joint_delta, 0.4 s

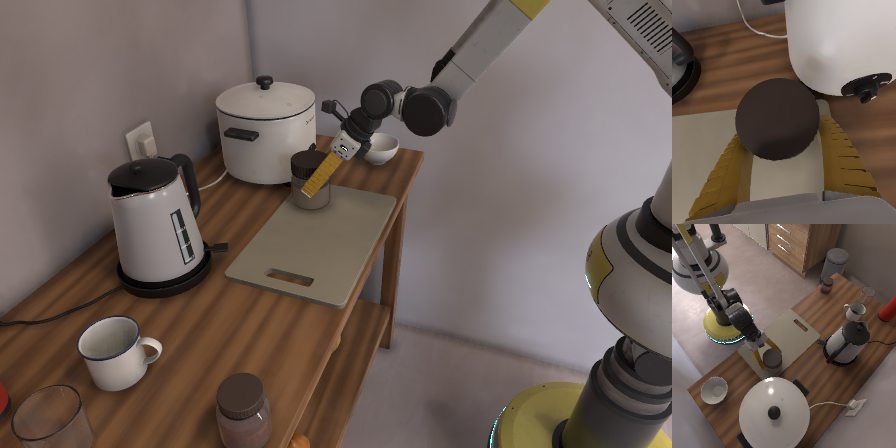R joints 8 53 147 9 56 164, 759 -69 68, 57 5 -82, 8 -100 -1, 86. Torso joints 130. Camera 371 846 644, 28 -77 -57, -94 -35 1

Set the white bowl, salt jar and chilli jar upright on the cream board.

R500500500500500500523
